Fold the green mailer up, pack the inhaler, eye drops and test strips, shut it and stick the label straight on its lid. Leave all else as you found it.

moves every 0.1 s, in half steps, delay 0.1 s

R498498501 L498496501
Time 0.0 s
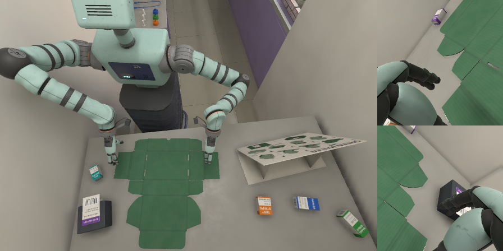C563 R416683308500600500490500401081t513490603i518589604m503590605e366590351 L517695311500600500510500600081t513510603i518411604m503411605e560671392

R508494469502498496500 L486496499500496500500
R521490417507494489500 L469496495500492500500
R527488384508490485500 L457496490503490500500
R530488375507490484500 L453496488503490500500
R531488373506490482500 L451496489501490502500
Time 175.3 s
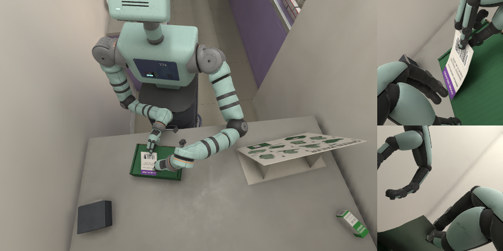C563 R450693311471554421482416450000t513534603i515542605m505537553e405708395 L468690292500600500599500511030t513482604i518439605m503439605e548669330

R508532528512500495500
R507534523512500495500
R506532519510500497500
R502518511506500498500
hold
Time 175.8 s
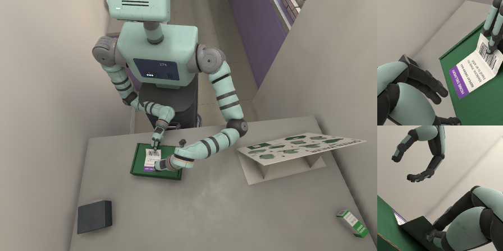C563 R452702316473561426479421442000t513534603i515542605m505537553e407709401 L468690292500600500599500511030t513482604i518439605m503439605e548669330

hold
L456512514
L417526523
L415534523499498498500
L429538516
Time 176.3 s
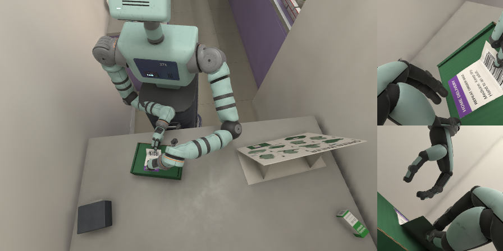C563 R452702316473562426479421442000t514534603i515542605m505537553e407709401 L457695294500600501599500511030t513482604i518439605m503439605e542671329

L451540510
L471540506
L487534503
L497524503
L503514503
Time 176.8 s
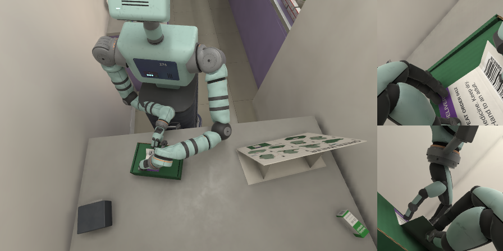C563 R452702316473562426479421442000t513534603i515542605m505537553e407709401 L447705296500600500599500512030t513482604i518440605m503440605e532677331

hold
hold
Rt502506498i501494498 Lm500499501
Rt500499500i500501500 Lm500498501
Lt501500501
Rt500498500i499502500
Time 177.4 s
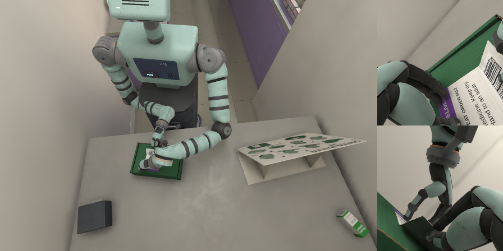C563 R452702316473562426479421442000t513533604i515542605m505537553e407709401 L447705296500600500599500512030t512482604i517440605m503440605e532677331

Rt500498500i499503501
Rt500498500i499505501 L501514502
Rt501491500i499515500m500499503 Li501500501m501498502
Rt500483500i499517500m500499506
Rt500481500m500499507
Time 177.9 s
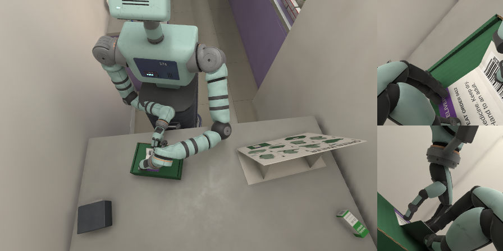C563 R452702316473562426479421442003t512527604i514549606m505537555e407709401 L447705296500600500599500512029t513482605i518440605m503440605e532677331

Rt501484499m500500505
Rt501487500m500500504 Lm500496501
Rt501488500m500500502 Li500498500
R502500506t501488501
R504500507m500501501 Lm500496502
R507500518t501488501i500499500 Lm500496502
